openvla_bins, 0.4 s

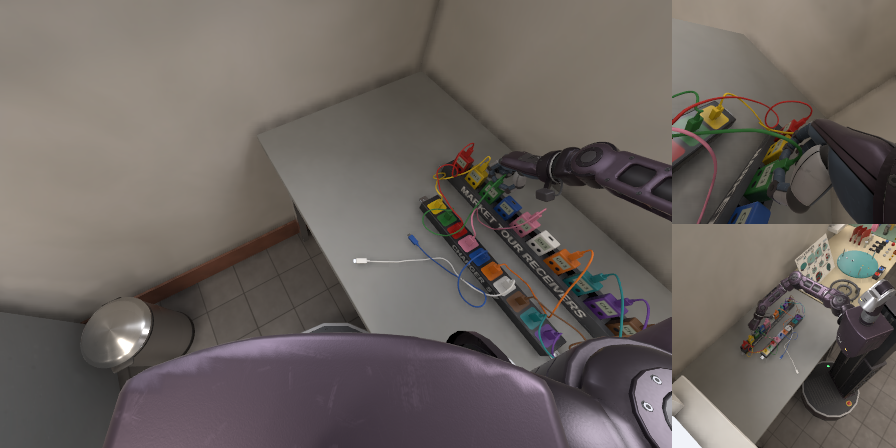R 390 -99 649, -1 41 91, -49 -79 35, 4, tips 16 26 91, 17 47 92, 6 38 53, -8 36 47, -19 35 43. Base. Head 0 63. Camera 1435, 0 -45 -89

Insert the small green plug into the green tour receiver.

126 127 126 131 133 126 0 128 130 128 128 127 128 128 128 128 128 128 128 128 128 128 128 128 128 128 128
